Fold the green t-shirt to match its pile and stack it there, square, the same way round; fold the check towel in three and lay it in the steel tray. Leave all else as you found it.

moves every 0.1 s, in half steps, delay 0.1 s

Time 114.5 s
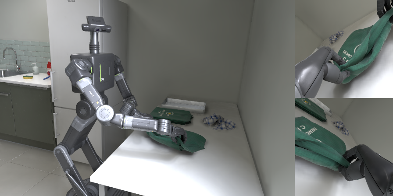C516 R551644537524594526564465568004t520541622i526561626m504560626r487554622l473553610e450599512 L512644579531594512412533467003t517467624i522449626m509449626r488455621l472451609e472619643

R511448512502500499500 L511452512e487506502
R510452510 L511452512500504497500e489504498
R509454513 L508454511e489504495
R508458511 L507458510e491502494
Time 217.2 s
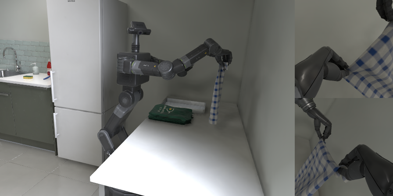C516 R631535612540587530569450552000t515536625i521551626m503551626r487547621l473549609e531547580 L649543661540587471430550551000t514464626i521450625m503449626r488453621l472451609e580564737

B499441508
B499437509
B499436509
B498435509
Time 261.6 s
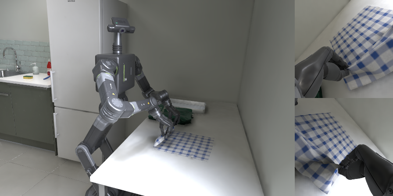C516 R535641550500600500600500494000t515535626i520550626m504550626r487547622l472549610e463582488 L554648609500600500412500547000t514464626i521450625m503449626r488453621l472451609e508613695

R535538490 L530524491500494500500
R532538490500500500500 L527526493500494500500
R527536490 L523524494
R523534494 L518520494499496498500
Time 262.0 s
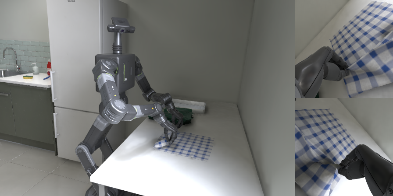C516 R542649548499600500600501494000t515535626i520550626m504550626r487547622l472549610e465585490 L560653607499600500410499543000t514464626i521450625m503449626r488453621l472451609e509614691

R517532496 L515520497
R513528498 L512518496
R509526496 L508518497500498500500
R509522499 L506514498
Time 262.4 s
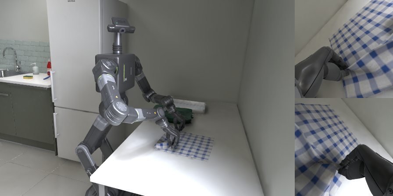C516 R545656547499600500600501494000t515535626i520550626m504550626r487547622l472549610e467587493 L563657606500600500409500542000t514464626i521450625m503449626r488453621l472451609e509615689

R506518498 L504512499500498500500
hold
R500502500
hold
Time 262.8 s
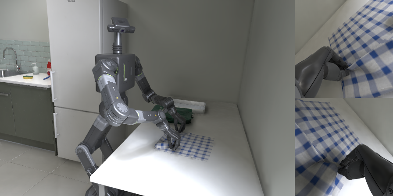C516 R546659546500600500600500494000t515535626i520550626m504550626r487547622l472549610e467589494 L564659606500600500409500541000t514464626i521450625m503449626r488453621l472451609e509616688

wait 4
R496500501
hold
hold
R500498500
hold
R500502500t502520493i500492497m501496498r500503500l500502500 L500502500t502481493i499507497m501503497r499497501l499497501
R503508500t501505497i501508501m500509500r500512501l498510501 L502508499t501499498i500490501m500488500r499488502l496486503
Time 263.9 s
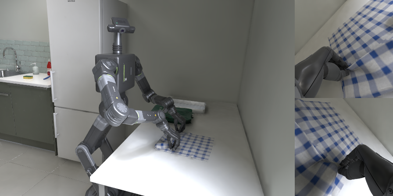C516 R546659546500600500600500494000t515535626i520550626m504550626r487547622l472549610e467589494 L564659606500600500409500541000t514464626i521450625m503449626r488453621l472451609e509616688

R504510502t500488499i501521501m500520500r499522502l498523501 L503510498t501521500i500473502m500471501r499470502l499470502
R506506501t500481499i500526500m500524500r500523501l501526500 L506506498t501530500i499469501m501470500r499466500l501467499
R506500501t500479500i499522498m500518499r501514499 L506502498t500528500i499474499m501475499r501475498
R507500500t500489500i499518497m500510499r501508498 L506504498t500514499i499477496m501481497l502488498
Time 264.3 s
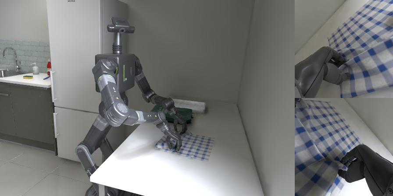C516 R547660546500600500600500494023t515527625i521564627m504567626r486567623l470570611e467590494 L565660605500600500409500541035t515479626i521430627m503426626r486426624l470424612e509616688

R507500500i500511497r500506499l501504499e509494499 L506502498t500504499i500483495m501488497r501496499e509496499
R507498500i500501500 L504500499i500487496m501492498
R506498501i501497501r500503500 L504500499i500501501m500497500l501499500
R506498501i500495502 L503498498t500501500i500507503m499505502l500498499
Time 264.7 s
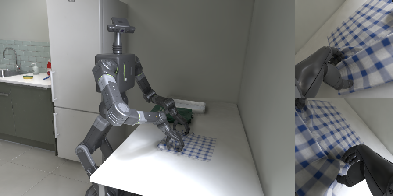C516 R548660546500600500600500494048t515516624i521582624m504576625r487576622l473579609e469589494 L566660605500600500409500541070t515492624i521406622m505408623r487415622l472412610e510615687

R506498501 L505498497t500498500i500509503m499501502r500501500l500500499
R506498501 L506500498t500491500i500508501m499502501r500502500l500503500
R506498501 L504500499t500485499i500509500m500502500l500501499
R506498501 L504500499t501483498i500510500m500504500r500502500l499500499
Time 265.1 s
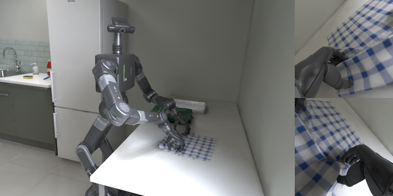C516 R549660546500600500600500494046t515516625i521577626m504577625r487577622l473580609e470589495 L567660604500600500409500541063t515490624i520414625m504410625r487415622l473415610e511615686

R506498501 L504500499t500490499m500504501r500504500l499501498
R506500501 L504500499t500497500i501505500m500505501r500506500l499503498
L504500499t499516501i501493500m500501501r500497500l499493498
L503500498i501490500l500494499
